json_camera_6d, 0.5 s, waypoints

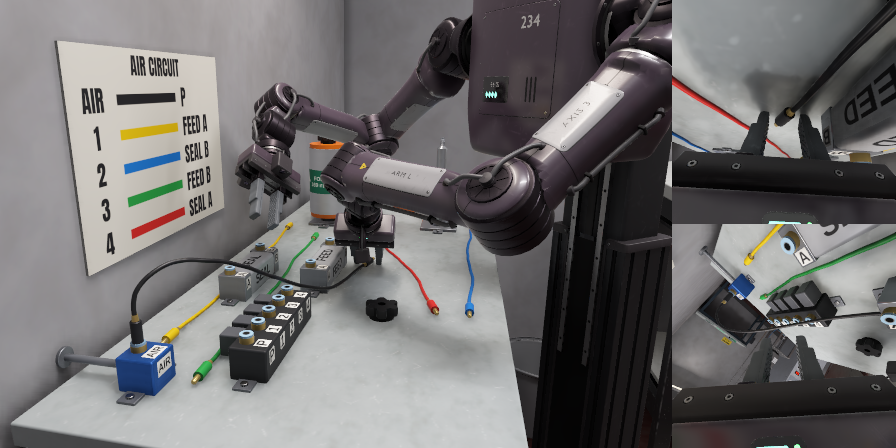R -118 -13 864, 0 77 -63, 70 45 56, 27. L 65 68 1062, 11 58 81, -99 -4 16, 34. Base. Camera 356, -1 -97 -26
{"right": {"position": [-0.118, -0.013, 0.864], "rotation": [-0.718, 0.441, 0.538, 0.696, 0.452, 0.557], "gripper": 0.027}, "left": {"position": [0.065, 0.068, 1.062], "rotation": [-0.130, 0.813, -0.568, -0.986, -0.044, 0.162], "gripper": 0.034}, "base": [0.000, 0.000, 0.000]}

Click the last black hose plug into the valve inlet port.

{"right": {"position": [-0.118, -0.013, 0.864], "rotation": [-0.718, 0.442, 0.538, 0.696, 0.453, 0.557], "gripper": 0.027}, "left": {"position": [0.065, 0.071, 1.064], "rotation": [-0.129, 0.813, -0.568, -0.986, -0.042, 0.162], "gripper": 0.000}, "base": [0.000, 0.000, 0.000]}
